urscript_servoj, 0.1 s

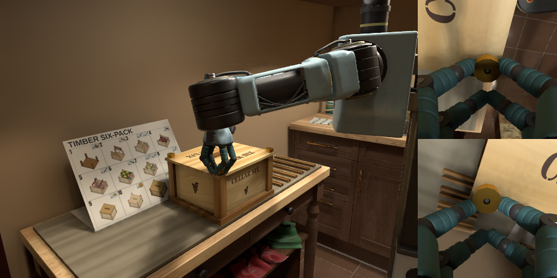R joints 72 26 -71 66 -112 87 121, 605 -169 197, 9 1 -100, -10 100 0, 17, tips 17 -17 130, 19 17 131, -19 5 127, -19 -5 127. L joints 77 46 -89 113 -104 90 -117, 424 159 196, 1 8 -100, -100 10 0, 19, tips 19 17 130, 19 -18 130, -19 -5 127, -19 6 127. Torso joints 861. Base. Camera 16 906 533, 48 -83 -27, -87 -49 -3
servoj([1.2522, 0.4506, -1.2461, 1.1442, -1.9539, 1.5254, 2.1116]) # right
rq_move(215) # right
set_thumb([0.017, -0.017, 0.130]) # right
set_index([0.019, 0.017, 0.131]) # right
set_middle([-0.019, 0.005, 0.127]) # right
set_ring([-0.019, -0.005, 0.127]) # right
servoj([1.3520, 0.7987, -1.5523, 1.9805, -1.8070, 1.5759, -2.0495]) # left
rq_move(213) # left
set_thumb([0.019, 0.017, 0.130]) # left
set_index([0.019, -0.018, 0.130]) # left
set_middle([-0.019, -0.005, 0.127]) # left
set_ring([-0.019, 0.006, 0.127]) # left
set_torso([0.861])
set_base([0.000, 0.000, 0.0000])

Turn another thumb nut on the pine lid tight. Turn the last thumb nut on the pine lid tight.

servoj([1.2519, 0.4554, -1.2466, 1.1551, -1.9523, 1.5344, 2.1219]) # right
rq_move(249) # right
set_thumb([0.019, 0.002, 0.122]) # right
set_index([0.016, -0.013, 0.115]) # right
set_middle([-0.019, -0.012, 0.117]) # right
set_ring([-0.019, 0.012, 0.117]) # right
servoj([1.3524, 0.8039, -1.5516, 1.9843, -1.8070, 1.5774, -2.0502]) # left
rq_move(246) # left
set_thumb([0.018, -0.004, 0.121]) # left
set_index([0.022, 0.012, 0.115]) # left
set_middle([-0.019, 0.014, 0.115]) # left
set_ring([-0.019, -0.013, 0.116]) # left
set_base([0.000, 0.000, -0.0002])
